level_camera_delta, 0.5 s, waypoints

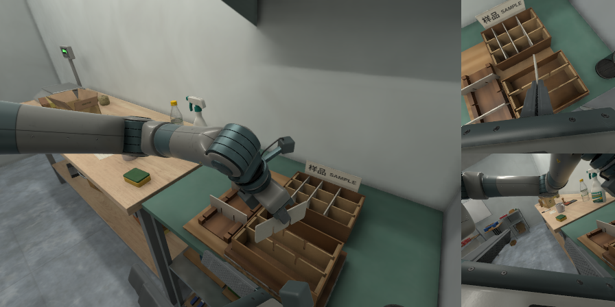R -100 343 221, -71 13 69, 62 56 54, 128. L 109 413 387, 43 87 24, 49 0 -87, 2. Camera 573, -2 51 86, 100 4 0

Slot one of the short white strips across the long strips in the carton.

R500500500500500500500 L548512472501460500498
